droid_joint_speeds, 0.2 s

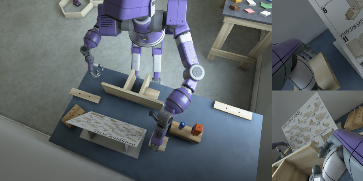R joints -25 21 36 118 123 -52 -12, 275 -277 124, 29 92 -26, 95 -30 0, 11, tips 18 29 106, 18 65 107, 6 44 74, -10 41 66. L joints 93 28 -72 64 54 -51 25, 685 135 87, 0 0 -100, -97 25 0, 84, tips 15 2 124, 21 -97 125, 4 -98 125, -13 -97 122. Torso joints 422. Base. Camera 853 126 1194, -40 -12 -91, -13 99 -8

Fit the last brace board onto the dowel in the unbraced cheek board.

[0.00, 0.00, 0.00, 0.00, 0.00, 0.00, 0.00, 0.89, 0.000, 0.000, 0.000, 0.000, 0.000, 0.000, 0.000, 0.000, 0.000, 0.000, 0.000, 0.000, 0.07, 0.43, 0.08, 1.00, -0.12, -0.50, 0.46, 0.28, 0.000, 0.000, 0.000, 0.000, 0.000, 0.000, 0.000, 0.000, 0.000, 0.000, 0.000, 0.000, 0.000, 0.000, 0.000, 0.00]
